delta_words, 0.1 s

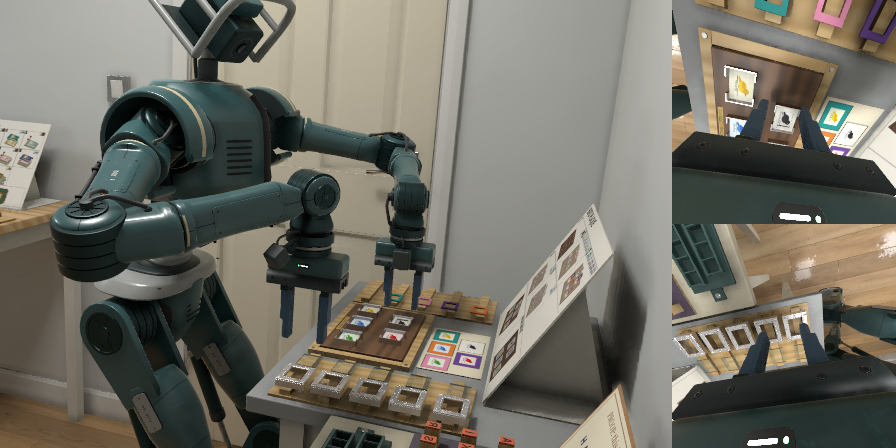R -24 372 910, -1 100 -1, -96 0 29, 43. L 156 429 1234, 0 100 0, 96 0 -30, 43. Base. Camera 1282, 1 22 98, 100 -6 0

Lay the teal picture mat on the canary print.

R right 0 L up 2 away 48 tipaway 0
